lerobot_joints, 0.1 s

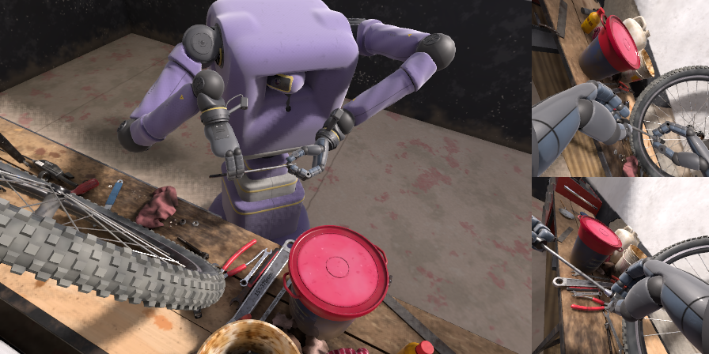R joints 45 46 -19 138 40 -102 47, 474 -263 222, 20 4 -98, 98 -1 20, 10, tips 17 27 106, 26 52 106, 7 52 106. L joints 115 12 -127 115 -16 -39 -117, 477 -110 213, 0 -100 0, -86 0 51, 10, tips 17 -26 106, 26 -52 107, 7 -52 107. Torso joints 295. Camera 1004 -402 757, -65 27 -71, 32 94 7
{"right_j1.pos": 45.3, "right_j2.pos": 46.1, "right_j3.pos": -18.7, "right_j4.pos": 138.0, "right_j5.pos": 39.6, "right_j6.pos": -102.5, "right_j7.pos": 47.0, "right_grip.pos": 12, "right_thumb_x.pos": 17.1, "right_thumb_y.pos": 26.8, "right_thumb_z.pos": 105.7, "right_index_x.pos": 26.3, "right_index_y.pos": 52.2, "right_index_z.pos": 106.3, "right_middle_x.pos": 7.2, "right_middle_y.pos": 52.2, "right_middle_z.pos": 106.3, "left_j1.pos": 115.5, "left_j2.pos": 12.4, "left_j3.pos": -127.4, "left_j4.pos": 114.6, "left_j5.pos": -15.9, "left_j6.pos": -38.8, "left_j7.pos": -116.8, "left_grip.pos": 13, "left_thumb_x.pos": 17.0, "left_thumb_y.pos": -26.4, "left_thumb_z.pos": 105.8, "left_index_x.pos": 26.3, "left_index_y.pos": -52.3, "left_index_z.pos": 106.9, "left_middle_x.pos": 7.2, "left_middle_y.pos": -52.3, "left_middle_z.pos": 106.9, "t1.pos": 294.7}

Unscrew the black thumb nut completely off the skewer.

{"right_j1.pos": 45.7, "right_j2.pos": 46.0, "right_j3.pos": -18.6, "right_j4.pos": 138.1, "right_j5.pos": 40.0, "right_j6.pos": -102.9, "right_j7.pos": 47.1, "right_grip.pos": 0, "right_thumb_x.pos": 21.1, "right_thumb_y.pos": 60.2, "right_thumb_z.pos": 89.5, "right_index_x.pos": 26.3, "right_index_y.pos": 26.8, "right_index_z.pos": 90.5, "right_middle_x.pos": 7.2, "right_middle_y.pos": 36.8, "right_middle_z.pos": 98.5, "left_j1.pos": 115.9, "left_j2.pos": 13.4, "left_j3.pos": -125.8, "left_j4.pos": 114.6, "left_j5.pos": -11.0, "left_j6.pos": -34.6, "left_j7.pos": -117.5, "left_grip.pos": 10, "left_thumb_x.pos": 17.0, "left_thumb_y.pos": -25.4, "left_thumb_z.pos": 105.8, "left_index_x.pos": 26.3, "left_index_y.pos": -46.3, "left_index_z.pos": 106.9, "left_middle_x.pos": 7.2, "left_middle_y.pos": -52.2, "left_middle_z.pos": 106.7, "t1.pos": 292.2}
